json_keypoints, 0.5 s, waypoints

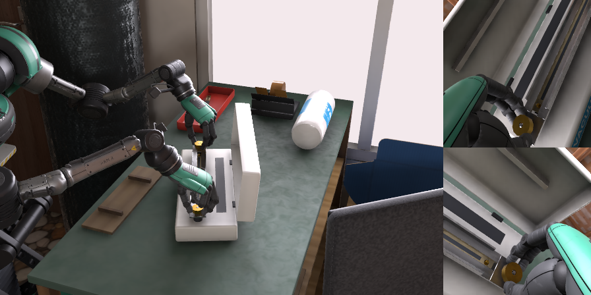R 650 -93 87, -1 1 -100, 99 17 -1, 18, tips 13 30 124, 24 63 126, 6 62 125, -10 40 59, -21 40 54. L 601 216 87, -1 0 -100, -90 44 1, 19, tips 16 -29 124, 24 -64 125, 6 -62 125, -10 -40 59, -21 -40 54. Base. Camera 855 -1092 847, -12 85 -50, 99 14 -1
{"right": {"points": [651.6, -94.1, 206.6, 631.3, -96.8, 86.8, 669.1, -90.2, 86.4], "thumb": [13.4, 29.5, 124.3], "index": [24.4, 63.5, 125.8], "middle": [5.7, 62.2, 124.9], "ring": [-9.5, 40.0, 59.2], "little": [-21.0, 39.6, 53.6]}, "left": {"points": [602.2, 215.1, 206.8, 583.4, 224.2, 87.1, 618.4, 206.8, 86.6], "thumb": [16.0, -28.8, 123.9], "index": [24.2, -64.2, 125.5], "middle": [6.5, -61.6, 125.4], "ring": [-9.7, -40.3, 59.5], "little": [-21.0, -39.8, 53.7]}, "base": [0.0, 0.0, 0.000]}

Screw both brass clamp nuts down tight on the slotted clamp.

{"right": {"points": [651.5, -92.9, 206.1, 643.2, -84.4, 86.2, 657.1, -102.9, 86.1], "thumb": [18.2, 47.4, 119.3], "index": [22.4, 52.7, 122.7], "middle": [5.4, 54.8, 122.2], "ring": [-10.5, 41.7, 56.5], "little": [-21.0, 40.6, 51.6]}, "left": {"points": [603.6, 215.8, 207.7, 601.7, 228.3, 87.7, 602.3, 204.0, 87.7], "thumb": [16.4, -43.9, 119.8], "index": [22.7, -55.1, 122.5], "middle": [6.2, -52.8, 122.0], "ring": [-9.7, -41.3, 56.5], "little": [-21.0, -40.8, 51.7]}, "base": [-0.2, 0.1, 0.001]}
